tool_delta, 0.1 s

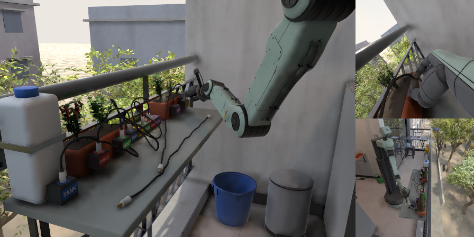R 23 289 1376, -80 39 45, 49 -1 87, 0, tips 24 45 127, 26 63 128, 8 54 75, -14 52 68. Base. Camera 371, 0 28 96, 100 0 0

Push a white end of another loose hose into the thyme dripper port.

R494499501502498502500t502525486i504478486m500500500r500500499 B500500500
